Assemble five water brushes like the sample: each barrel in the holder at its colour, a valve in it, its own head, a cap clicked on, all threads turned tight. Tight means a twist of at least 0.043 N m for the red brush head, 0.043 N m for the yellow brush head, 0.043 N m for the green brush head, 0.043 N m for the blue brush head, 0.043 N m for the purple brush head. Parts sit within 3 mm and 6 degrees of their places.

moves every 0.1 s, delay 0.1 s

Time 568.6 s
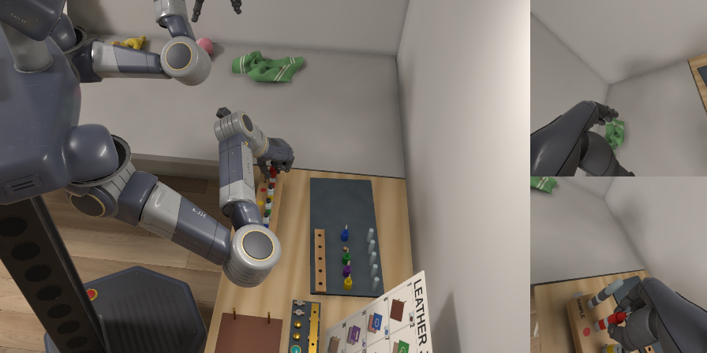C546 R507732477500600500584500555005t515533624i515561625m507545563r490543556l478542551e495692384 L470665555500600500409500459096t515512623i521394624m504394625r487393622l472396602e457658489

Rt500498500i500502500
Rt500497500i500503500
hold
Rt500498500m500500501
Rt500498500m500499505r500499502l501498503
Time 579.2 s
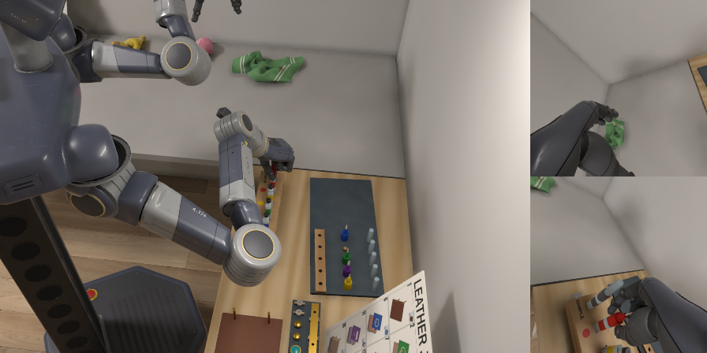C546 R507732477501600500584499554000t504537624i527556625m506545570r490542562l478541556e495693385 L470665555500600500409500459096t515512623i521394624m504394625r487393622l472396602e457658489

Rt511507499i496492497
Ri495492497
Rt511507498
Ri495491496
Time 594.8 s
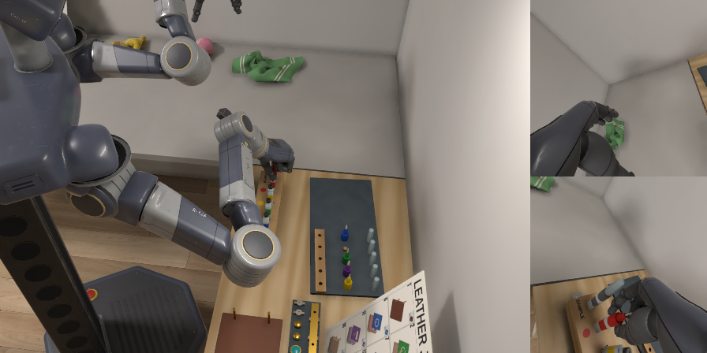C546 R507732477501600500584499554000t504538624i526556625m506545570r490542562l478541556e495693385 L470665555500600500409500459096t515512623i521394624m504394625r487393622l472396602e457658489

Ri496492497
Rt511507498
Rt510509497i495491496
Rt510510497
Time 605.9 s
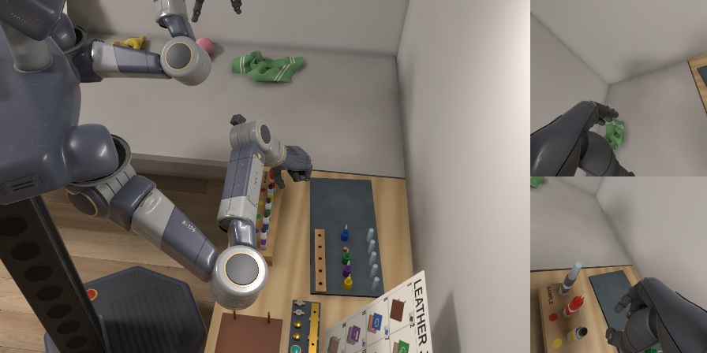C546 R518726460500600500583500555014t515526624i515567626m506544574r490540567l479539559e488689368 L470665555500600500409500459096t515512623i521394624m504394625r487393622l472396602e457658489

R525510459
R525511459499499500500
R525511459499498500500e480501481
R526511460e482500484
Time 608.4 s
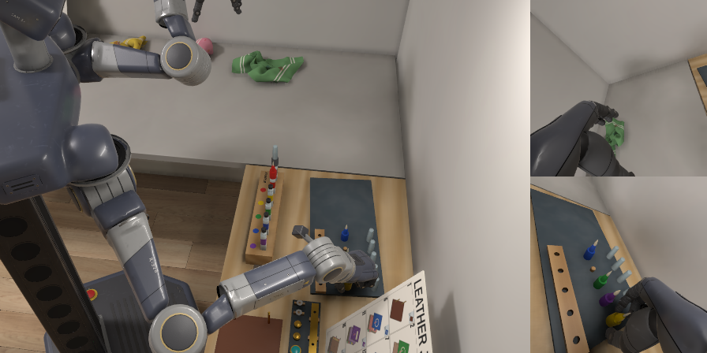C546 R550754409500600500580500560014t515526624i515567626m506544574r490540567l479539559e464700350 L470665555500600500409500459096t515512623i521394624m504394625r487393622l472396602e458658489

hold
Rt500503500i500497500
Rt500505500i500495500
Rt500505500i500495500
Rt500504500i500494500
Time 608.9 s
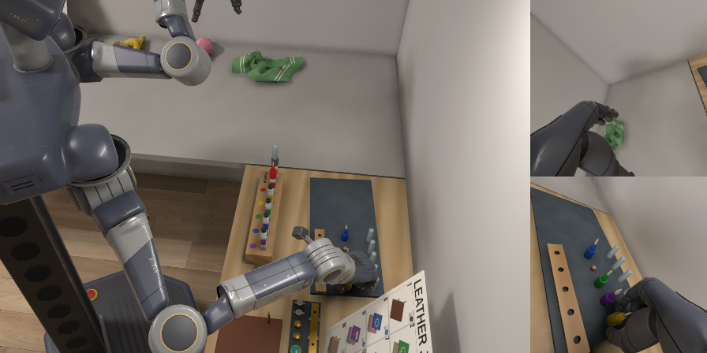C546 R550754409500600500580500560011t515528624i516565626m506544574r490540567l479539559e464701350 L470665555500600500409500459096t515512623i521394624m504394625r487393622l472396602e458658489

Rt499504500i500494500
Rt499500500i500498500
Rt501504498i501495498r500500499
Rt501509497i501491496m500500497r500500497l500500498
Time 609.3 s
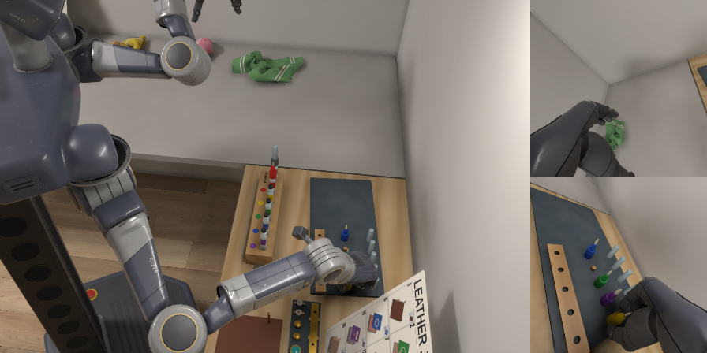C546 R550754409500600500580500560006t515531625i515561626m506544574r490540567l479539559e464701350 L470665555500600500409500459096t515512623i521394624m504394625r487393622l472396602e458658489

Rt502512496i502489496l501500497
Rm500500497r500500497
Ri501491497m500500497r500500497l501501497
Rm500500497r500500497
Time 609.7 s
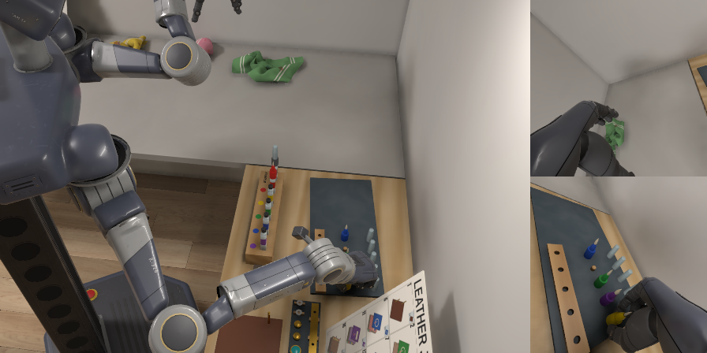C546 R550754409500600500580500560005t515532624i516559625m507544571r490540564l479539557e464701350 L470665555500600500409500459096t515512623i521394624m504394625r487393622l472396602e458658489

Rm500500497r500500497l500500498
Rm500500497r500500497l500500498
R499494501
R498488501m500500497r500501497l500501498
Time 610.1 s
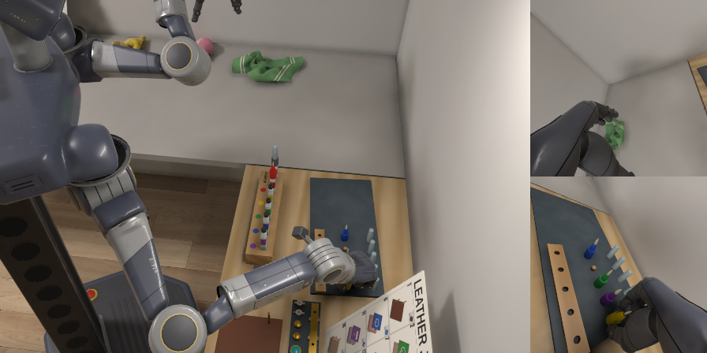C546 R550754409500600500580500560004t516532624i516560625m507544568r490540560l479540554e464701350 L470665555500600500409500459096t515512623i521394624m504394625r487393622l472396602e458658489

R489484501
R477482501i502490497m500500497l500501498
R469480511
R466478524500501500500m500501498r499501499l500501499e494494493
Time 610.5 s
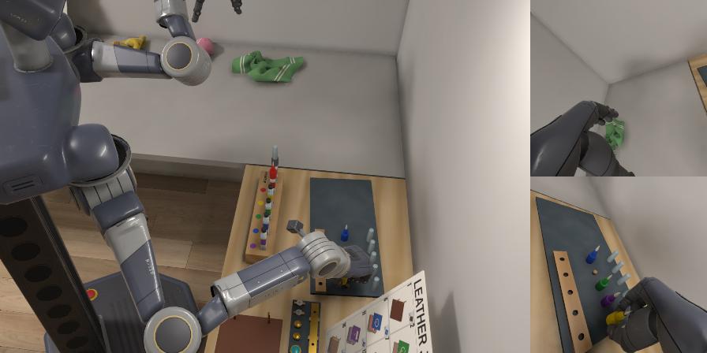C546 R545749409500600500580500560004t516532624i516560625m507544565r490541557l479541552e461699347 L470665555500600500409500459096t515512623i521394624m504394625r487393622l472396602e458658489

R468478534e503493498
R470480538500501500500e510495503
R472481540500502500500r500502499e516496508
R473482541e522497513
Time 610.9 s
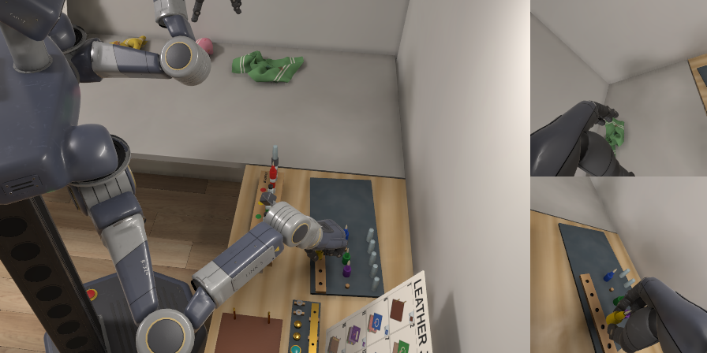C546 R532739422501600500581499559005t516533623i516560625m507545563r490541556l478542551e461697346 L470665555500600500409500459096t515512623i521394624m504394625r487393622l472396602e457658489

R474482542500501501500e526497516
R474483543500501501500e530497521
R474484544500502500500e533496526
R474485544e534496530
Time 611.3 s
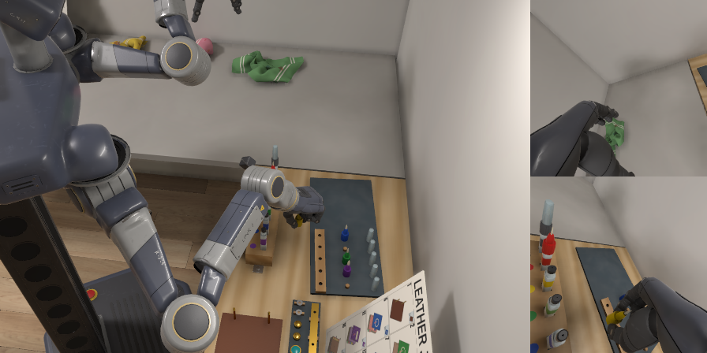C546 R521732440500600500582500557005t516533623i516560625m507545563r490543556l478542551e472696353 L470665555500600500409500459096t515512623i521394624m504394625r487393622l472396602e457658489

R474486543500501500500e534495535
R474487542500501500500e532495539
R477491534500501500500e525496534
R483495523e516498525
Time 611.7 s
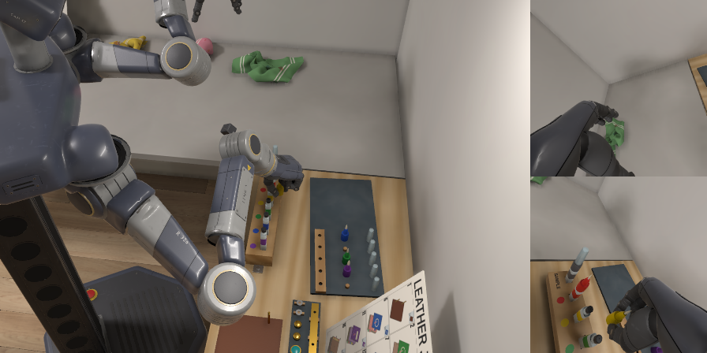C546 R510726459501600500583500555005t516533623i516560625m507545563r490543556l478542551e486693367 L470665555500600500409500459096t515512623i521394624m504394625r487393622l472396602e457658489

R490498512e508499514
hold
hold
hold
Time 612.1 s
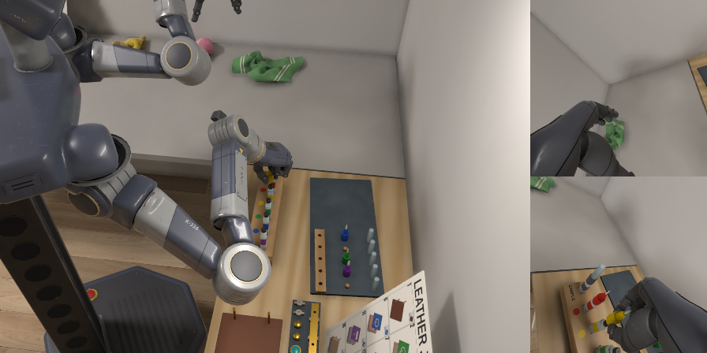C546 R505725465501600500584500555005t516533623i516560625m507545563r490543556l478542551e491693375 L470665555500600500409500459096t515512623i521394624m504394625r487393622l472396602e457658489

hold
hold
R499500500
R499502499
R499504499
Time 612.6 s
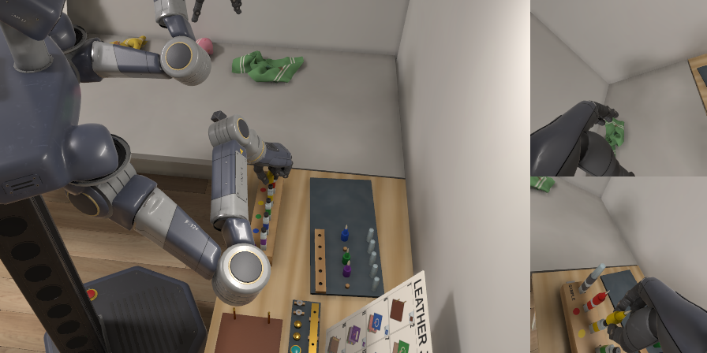C546 R505725465500600500584500555005t516533623i516560625m507545563r490543556l478542551e490693374 L470665555500600500409500459096t515512623i521394624m504394625r487393622l472396602e457658489

R499505499
R499505499
R499505500
R499505500
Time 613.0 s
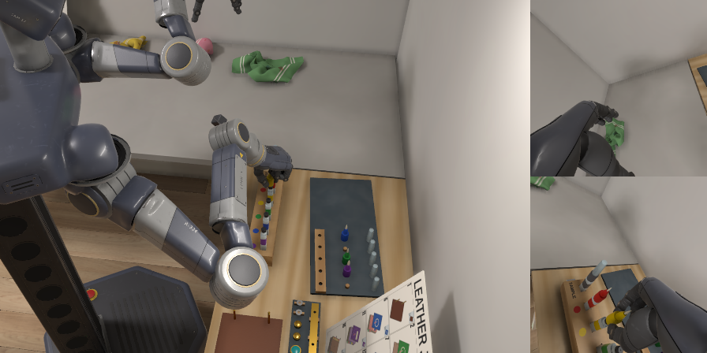C546 R505728465500600500584500555005t516533623i516560625m507545563r490543556l478542551e489694374 L470665555500600500409500459096t515512623i521394624m504394625r487393622l472396602e457658489

R499505500
R499505500
R499505500
R499505500
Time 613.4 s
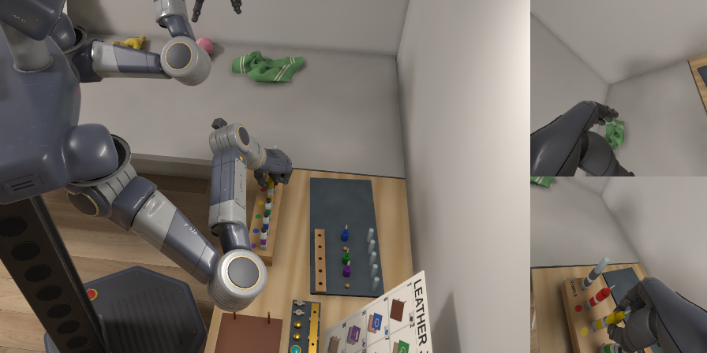C546 R505730465500600500584500555005t516533623i516560625m507545563r490543556l478542551e489696373 L470665555500600500409500459096t515512623i521394624m504394625r487393622l472396602e457658489

R499504501
hold
R498502500
R499500500
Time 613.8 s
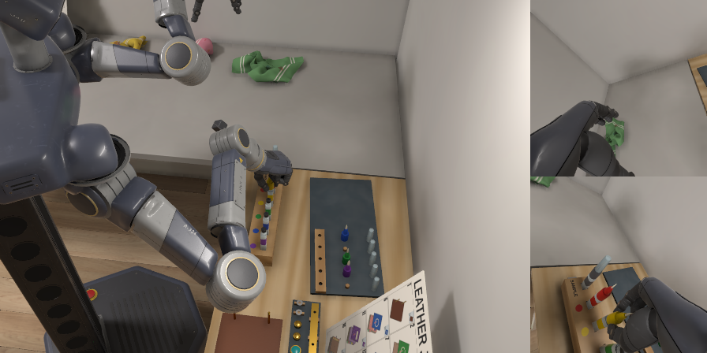C546 R506731465501600500584499555005t516533623i516560625m507545563r490543556l478542551e488696373 L470665555500600500409500459096t515512623i521394624m504394625r487393622l472396602e457658489

hold
hold
hold
hold
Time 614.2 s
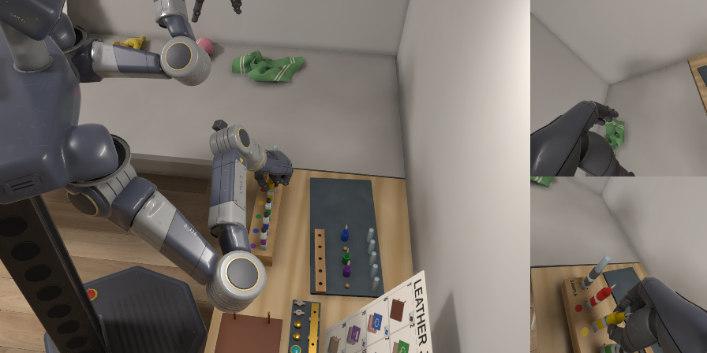C546 R506731465501600500584500555005t516533623i516560625m507545563r490543556l478542551e488696373 L470665555500600500409500459096t515512623i521394624m504394625r487393622l472396602e457658489

hold
Rt501506499i501493498
R498500500t500501500i500498500
Rt500499500i500501500
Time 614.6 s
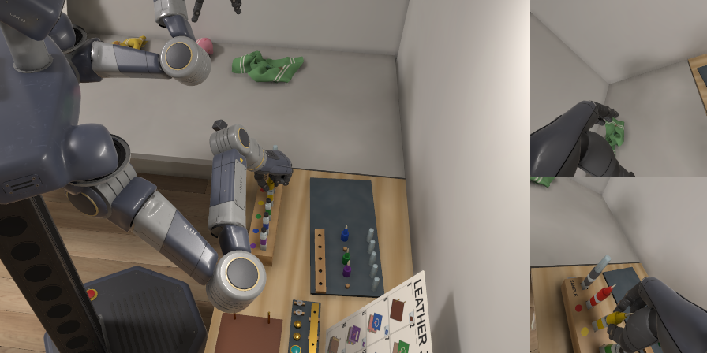C546 R506731465501600500584500555006t516532624i516560625m507545563r490543556l478542551e488696373 L470665555500600500409500459096t515512623i521394624m504394625r487393622l472396602e457658489

Rt500498500i500503500
hold
Ri500502500
hold
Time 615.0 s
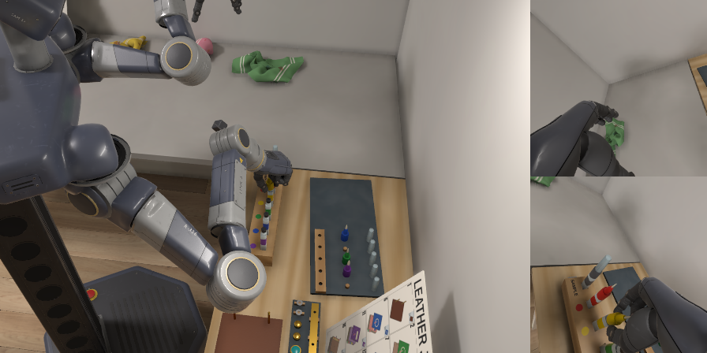C546 R505731465500600500584500555009t515530624i516562625m507545563r490543556l478542551e488696373 L470665555500600500409500459096t515512623i521394624m504394625r487393622l472396602e457658489

Ri499502500m500499504r500498504l500499503
R499500501t500499500i499502500m500498507r500499504
R499501502500501500500i499502500m500499508r500498507l501498506
R498502502
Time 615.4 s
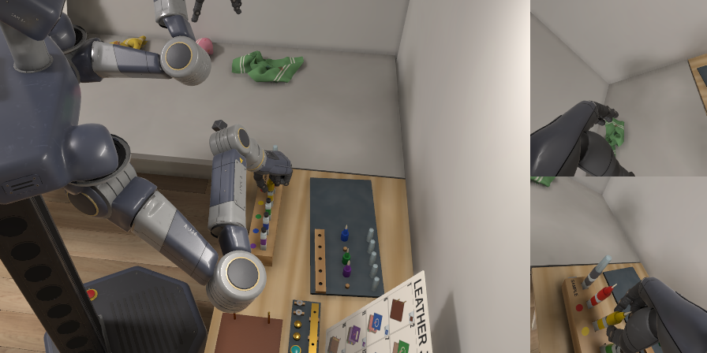C546 R506731465500600500584500555010t515529624i515565625m507543568r490542559l478541554e488697373 L470665555500600500409500459096t515512623i521394624m504394625r487393622l472396602e457658489

Rt500499500m499501504r500500503l500500503
Rr500500502l500500502
Rm500500502r500500502l500500502
Rm500500502
Rt499504501i500495500r500499502
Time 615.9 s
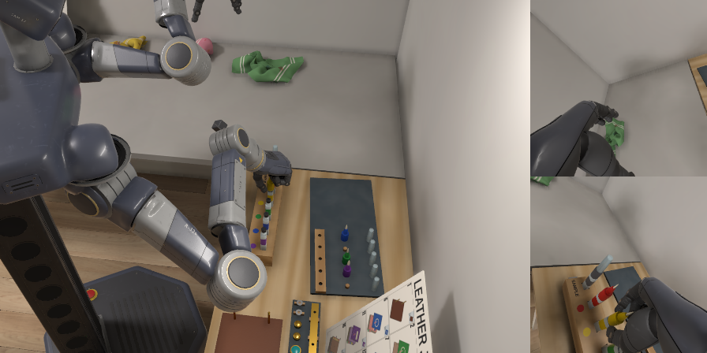C546 R505732465500600500584500554011t515528624i515566625m506544573r490541565l478539559e488697374 L470665555500600500409500459096t515512623i521394624m504394625r487393622l472396602e457658489

Rt500503501m500500501
Rt500504500i501495500r500500501
Rt500506500i501494500
Rt500505499i500496499
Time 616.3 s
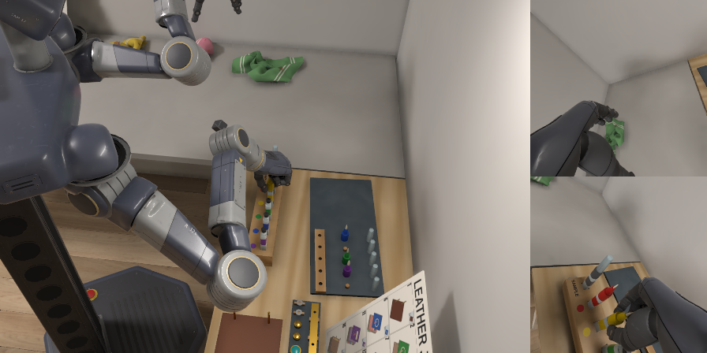C546 R505732465500600500584500554007t515531625i516562626m506544574r490540566l478540559e488697374 L470665555500600500409500459096t515512623i521394624m504394625r487393622l472396602e457658489

Rt501508497i501492497m500500498r500500497l501500498
Rt501511496i501489496m500500497
Rr500500497l501500497
Rt501512497i502489497m500500497r500500497
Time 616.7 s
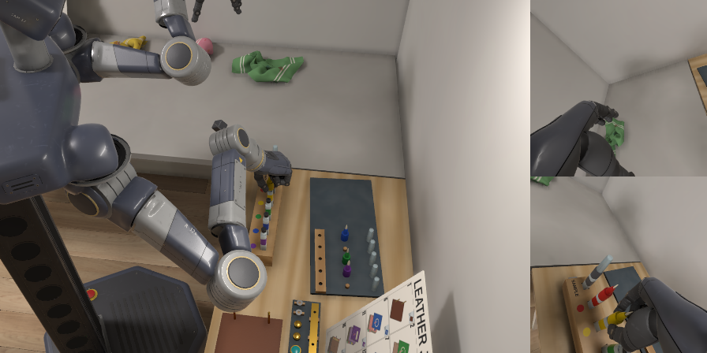C546 R505732465500600500584500554005t515532624i516560625m506544572r490540564l479540557e488697374 L470665555500600500409500459096t515512623i521394624m504394625r487393622l472396602e457658489

Rm500500497r500500497l500500498
Rm500500497r500500497l500500498
Rt501509498i501491497m500500497r500500497l500500498
Rm500500497l500501498
Rm500500497r500501497l500501498
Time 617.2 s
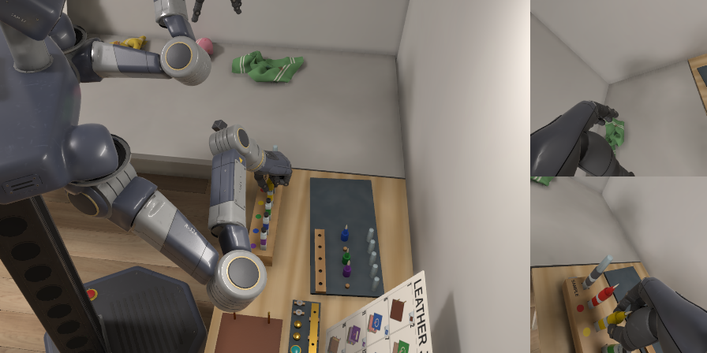C546 R505732465500600500584500554004t515533624i516560626m507544568r490540560l479540554e488697374 L470665555500600500409500459096t515512623i521394624m504394625r487393622l472396602e457658489

Rt501507498i501494498m500500497l500501498
Rt501506498i501495498r500501499l500501499
Rm499500500r499501500
Rm500500501r499501501l500500501
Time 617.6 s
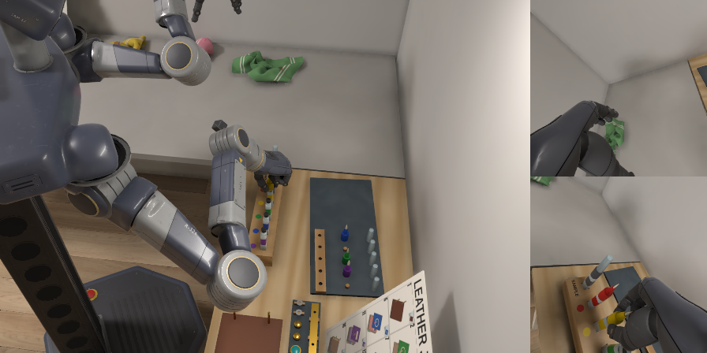C546 R505732465500600500584500554005t515532625i516561625m507544565r490541557l478541552e488697374 L470665555500600500409500459096t515512623i521394624m504394625r487393622l472396602e457658489

Rm500500502
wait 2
Rt501509497i501491497r500500501l500500501
Rt500498500i500502500m500500502r500500502
Rt499495500i500505500l500500502
Rt495496500i504504500m500500503r500499502
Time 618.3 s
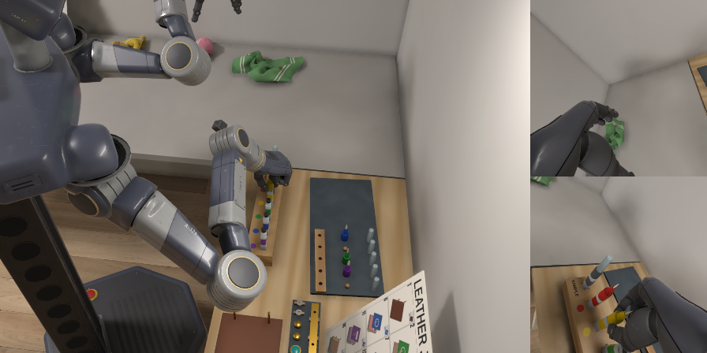C546 R505732465500600500584500554005t515533624i516561625m507544566r490542559l478541553e488697374 L470665555500600500409500459096t515512623i521394624m504394625r487393622l472396602e457658489

Rt490500500i509500500r500499502l501499502
Rt488504500i512496500m500500502r500500502
Rt490506500i510494500m500500502r500500502l501500502
Rt497508500i503493499
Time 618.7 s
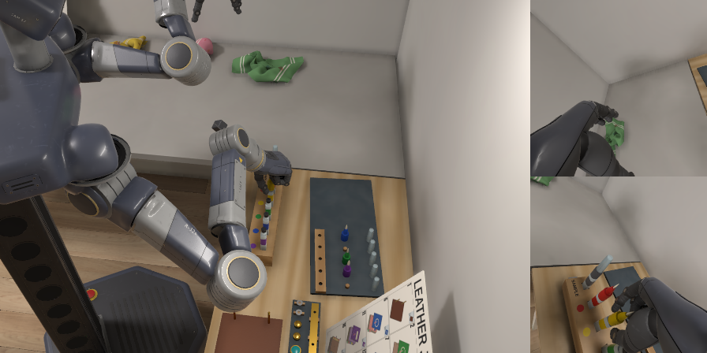C546 R505732465500600500584500554009t506530624i524563625m507544570r490541562l478540556e488697374 L470665555500600500409500459096t515512623i521394624m504394625r487393622l472396602e457658489

Rt505511499i497490498m500500502r500500501l500500501
Rt510513499i494487497r500500501
Rt511507500i495491498
Rt510506499l500500501
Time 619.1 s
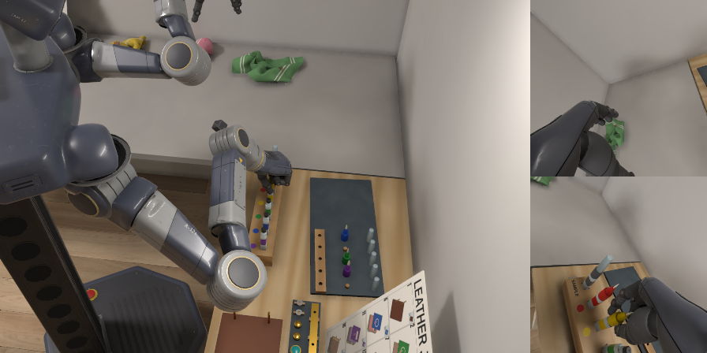C546 R505732465500600500584500554000t504538624i527556625m507544572r490541563l478540557e488697374 L470665555500600500409500459096t515512623i521394624m504394625r487393622l472396602e457658489

Rt510507498i495492496r500500501
Rt510508497
Rt510509497i495491496m500500501
Rt510510496i495491496
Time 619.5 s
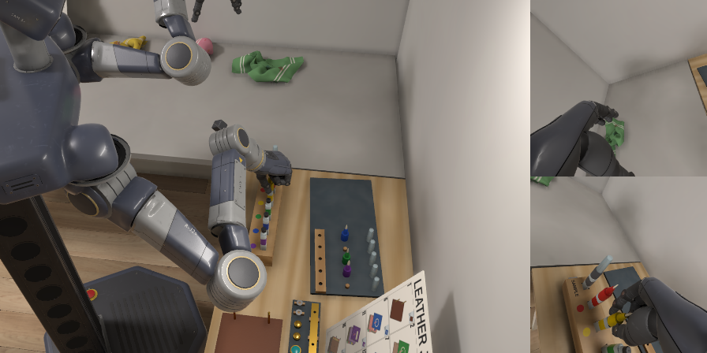C546 R505732465500600500584500554001t507535625i524557625m507544572r490541564l478540558e488697374 L470665555500600500409500459096t515512623i521394624m504394625r487393622l472396602e457658489

Rt510511496
Rt509513496i497490496
Rt508514496
Rt502500500i498501500
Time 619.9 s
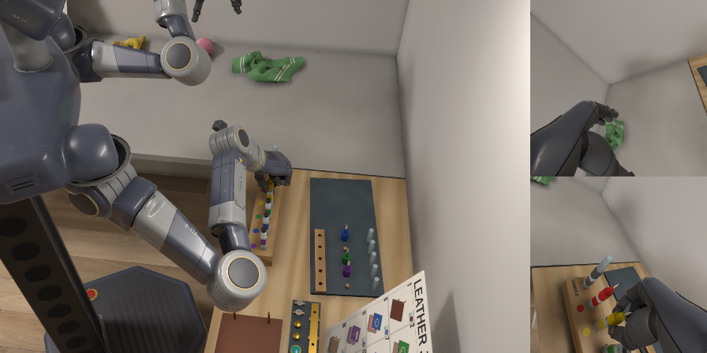C546 R505732465500600500584500554004t514533625i517560625m507544573r490541565l478540558e488697374 L470665555500600500409500459096t515512623i521394624m504394625r487393622l472396602e457658489

Rt501497499i499504500
Rt500495499i499505500
Rt497496500i501504500
Rt492499500i507501500
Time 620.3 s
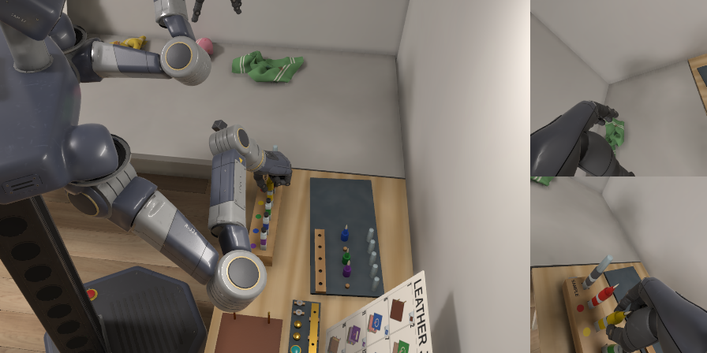C546 R505732465500600500584500554009t517530624i515563625m507544573r490541565l478540558e488697374 L470665555500600500409500459096t515512623i521394624m504394625r487393622l472396602e457658489

Rt487503500i512497500
Rt487507500i512494500
Rt493508500i507493500
Rt502510499i500491498
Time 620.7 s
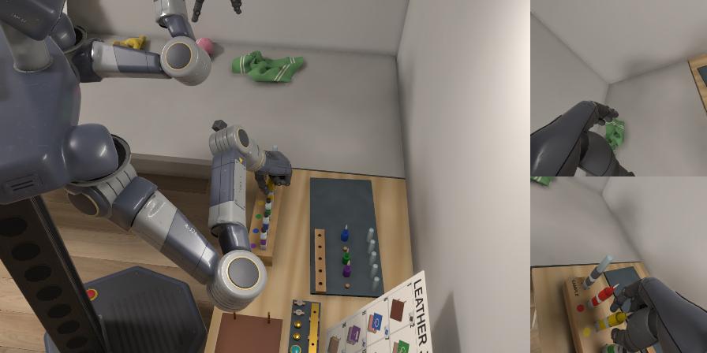C546 R505732465500600500584500554007t504531624i527562625m507544573r490541565l478540558e488697374 L470665555500600500409500459096t515512623i521394624m504394625r487393622l472396602e457658489

Rt508512499i494488497
Rt510512498i494488496
Rt510506499i495492497
hold
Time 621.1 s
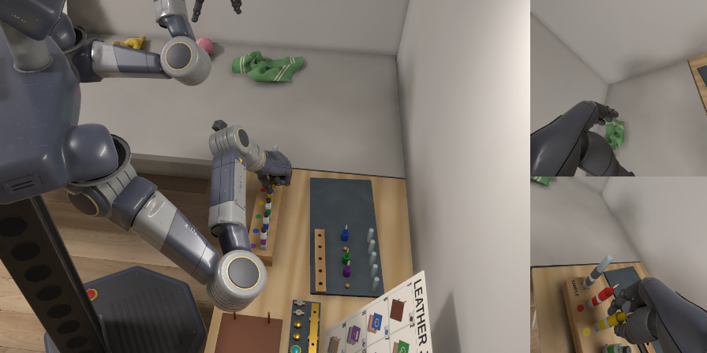C546 R505732465500600500584500554000t504538624i526555625m507544573r490541565l478540558e488697374 L470665555500600500409500459096t515512623i521394624m504394625r487393622l472396602e457658489

Rt511507498i495492496
Ri495492496
Rt511510497i495492496
Rt511511496i495491496
